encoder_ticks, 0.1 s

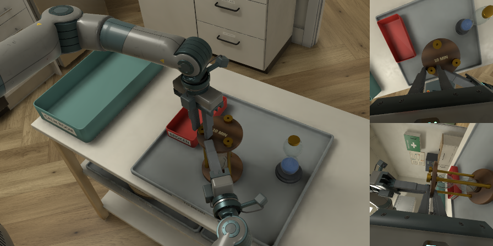R joints 16 1 -28 85 -91 41 12, 611 167 184, 36 93 0, 0 0 -100, 10. L joints 75 39 -85 97 -102 87 -108, 622 214 204, 0 0 -100, 24 -97 0, 35. Torso joints 859. Base. Camera 309 -376 1015, 27 60 -76, 84 -52 -11
2227,2056,1730,3011,1011,2517,2189,10,2905,2490,1082,3156,888,3039,822,35,859,0,0,2048

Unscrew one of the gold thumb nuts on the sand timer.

2226,2056,1731,3009,1012,2518,2187,0,2906,2489,1081,3152,889,3038,794,17,859,0,0,2048
